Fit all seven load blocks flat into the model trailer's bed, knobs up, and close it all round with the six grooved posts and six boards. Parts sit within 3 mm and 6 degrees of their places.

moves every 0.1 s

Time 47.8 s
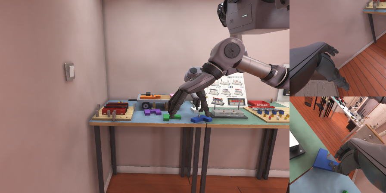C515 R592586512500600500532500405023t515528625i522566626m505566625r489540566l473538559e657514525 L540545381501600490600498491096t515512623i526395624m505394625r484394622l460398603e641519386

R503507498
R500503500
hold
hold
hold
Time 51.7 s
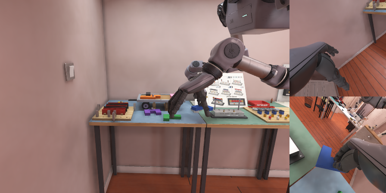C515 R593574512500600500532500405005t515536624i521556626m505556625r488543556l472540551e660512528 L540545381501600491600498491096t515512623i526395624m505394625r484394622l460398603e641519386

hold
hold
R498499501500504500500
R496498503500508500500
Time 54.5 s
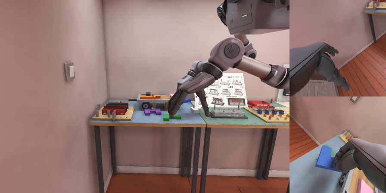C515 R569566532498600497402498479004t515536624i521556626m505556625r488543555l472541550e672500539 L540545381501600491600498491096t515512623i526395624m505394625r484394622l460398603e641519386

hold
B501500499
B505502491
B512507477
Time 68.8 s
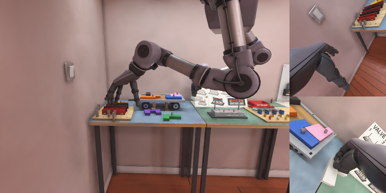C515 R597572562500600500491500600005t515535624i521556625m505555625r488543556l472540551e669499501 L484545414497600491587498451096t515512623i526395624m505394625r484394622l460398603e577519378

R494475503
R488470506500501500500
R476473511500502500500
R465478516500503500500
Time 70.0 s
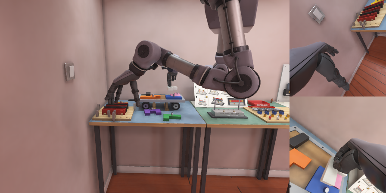C515 R550557585500600503502497600005t515535624i521556625m505555625r488543556l472540551e620521513 L483545414497600491587498451096t515512623i526395624m505394625r484394622l460398603e578519378

R454498522501503500500
R453498523501503500500
R453501522501503500500
R457505520502503500500
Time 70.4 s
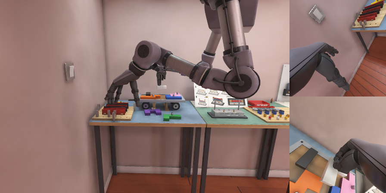C515 R530558595501600503507497600005t515535624i521556625m505555625r488543556l472540551e596519518 L483545414497600491587498451096t515512623i526395624m505394625r484394622l460398603e578519378

R466513516
R476519511501502501500
R487520506
R495516503
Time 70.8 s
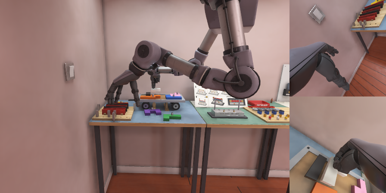C515 R521565599501600504509496599005t515535624i521556625m505555625r488543556l472540551e583515521 L483545414497600491587498451096t515512623i526395624m505394625r484394622l460398603e577519378

R500510501
hold
hold
hold
hold
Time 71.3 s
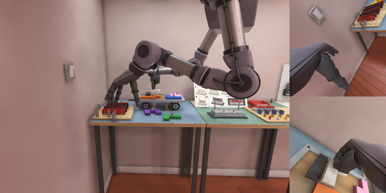C515 R521567599500600505509495599005t515535624i521556625m505555625r488543556l472540551e583515521 L484545414497600491587498451096t515512623i526395624m505394625r484394622l460398603e577519378

R500500500499500499500m500493497
R499501500499500498500
R499503500
R500506500500500499500
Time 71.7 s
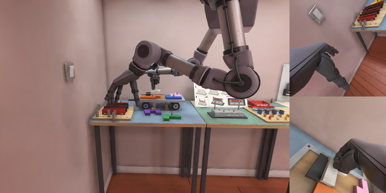C515 R521568599502600504509496600005t515535624i521556625m505555625r488543556l472540551e582515522 L483545414497600491587498451096t515512623i526395624m505394625r484394622l460398603e577519378

R500507500
R500507500
R500509500
R500512500
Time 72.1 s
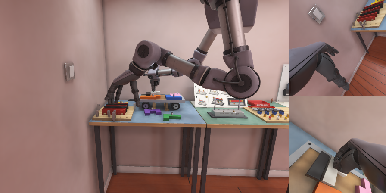C515 R521572599503600504509496600005t515535624i521556625m505555625r488543556l472540551e581514522 L484545414497600491587498451096t515512623i526395624m505394625r484394622l460398603e577519378

R499510500
R498507500
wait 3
R500501500t502515495i499491497m500495498
Rt501505498i500497499m500498499
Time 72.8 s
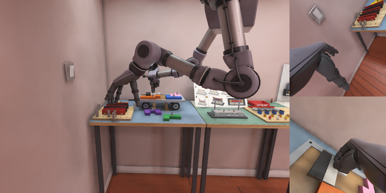C515 R520574599502600504509496600006t515534624i521556626m505555625r488543556l472540551e580514522 L484545415497600491587498451096t515512623i526395624m505394625r484394622l460398603e577519378

Rt500499500i500501500m500501500
hold
Ri500501500m500501500
Rt500499500i500501500m500501500
Rt500497500i500503500m500503500
Rt500492500i501509499m500509499r500499503l500499502
Rt500487500i501511499m500512499r500497506l500499504
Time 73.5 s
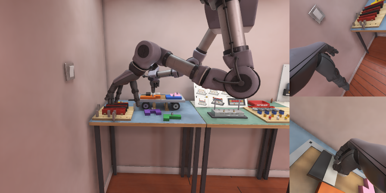C515 R520574600502600504509496600017t515530623i522563625m505562625r488542557l472539552e580514522 L484545415497600491587498451096t515512623i526395624m505394625r484394622l460398603e577519378

Rt501486501i501509500r500497506l500499505
Rt501488500r500498506l500499505
Rt500491501m500501501r500500505l500499504
Rl500499503
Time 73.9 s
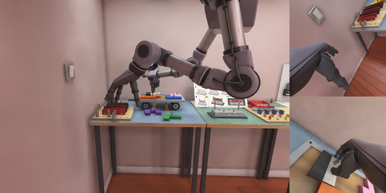C515 R520574600502600504509496600036t515519624i523570625m505570625r489540565l473538558e580514522 L484545415497600491587498451096t515512623i526395624m505394625r484394622l460398603e577519378

Rr500500502l500499502
Rt500498501
Rt500499500
Rt500500501
R501500499t500501500
R501495499t500501500
R500489499t500502500i500498500m500497500
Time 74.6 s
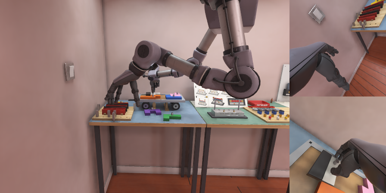C515 R521573599502600504509496600036t515519625i523570625m505569626r489540566l473537559e580514522 L484545414497600491587498451096t515512623i526395624m505394625r484394622l460398603e577519378

R500481500t500506500i500496500
R500476500t500506500
R500479501t500506500
R500486500t500504499i500498499m500498499
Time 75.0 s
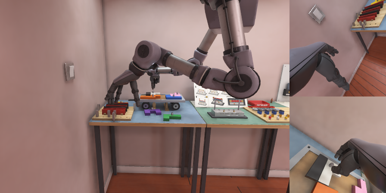C515 R520564599502600504509496600026t515525625i522566625m505567626r489540566l473537559e582514522 L484545414497600491587498451096t515512623i526395624m505394625r484394622l460398603e577519378

R500493500t500509498i500495499m500495498r500500498l500501499
R500498500t500502500i500501500m500499500r500500501l500500501
Ri500502501m500501501r500500501l500500501
Rr500500501l500500501
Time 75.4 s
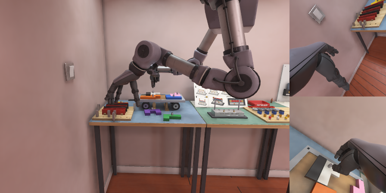C515 R520563599502600504509496600021t515529624i522565625m505564625r489540566l473537560e582514522 L484545414497600491587498451096t515512623i526395624m505394625r484394622l460398603e577519378

B500499501
B500496507
B501491518
B502484532
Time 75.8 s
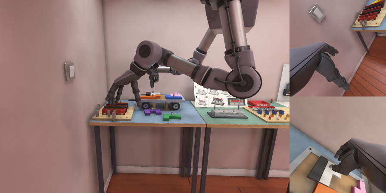C515 R517563599502600504507496600022t515528625i522566626m505565626r489540566l473538560e580514523 L485545413497600491588498453096t515512623i526395624m505394625r484394622l460398603e580519379

B503478544
B504472555
B505468564
B506464571
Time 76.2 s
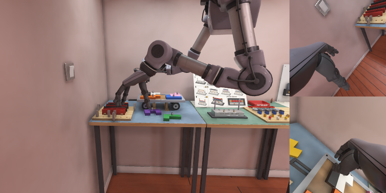C515 R497563596502600504491496599022t515528625i522566626m505565626r489540566l473538560e571514531 L494545408499600491595498467096t515512623i526395624m505394625r484394622l460398603e593519388

B506462574
B507461575
B507462575
B506464573
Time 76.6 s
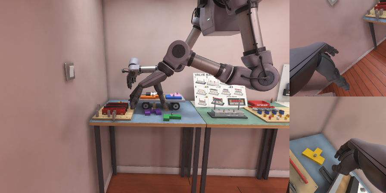C515 R470563587501600505469496595022t515528625i522566626m505565626r489540566l473538560e556514540 L509545403501600491599498489096t515512623i526395624m505394625r484394622l460398603e610519405

B505467567
B505471558
B504475549
B503481538
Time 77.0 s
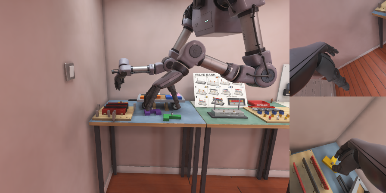C515 R449563575500600505453496588022t515528625i522566626m505565626r489540566l473538560e543514544 L521545401502600491600498507096t515512623i526395624m505394625r484394622l460398603e620519422

B502487525
B501494511
hold
hold
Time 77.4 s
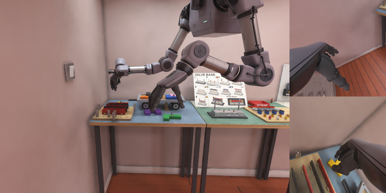C515 R444563572500600505448496586022t515528625i522566626m505565626r489540566l473538560e540514545 L524545401503600491599498512096t515512623i526395624m505394625r484394622l460398603e622519426

hold
hold
R501502502500496500500
R502505504500492500500
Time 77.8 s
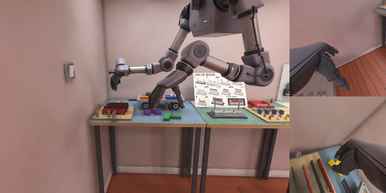C515 R445563572500600505447496584022t515528625i522566626m505565626r489540566l473538560e540515546 L524545401503600491599498512096t515512623i526395624m505394625r484394622l460398603e622519426

R503508508500487500500
R503510510499483500500
R505514513499478500500
R506515515499476500500
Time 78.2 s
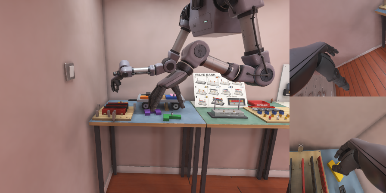C515 R446567576499600504428497569022t515528625i522566626m505565626r489540566l473538560e546517553 L524545401503600491599498512096t515512623i526395624m505394625r484394622l460398603e622519426

R506516516499475500500
R505515515499475500500
R505515515499474500500
R505516515499474500500
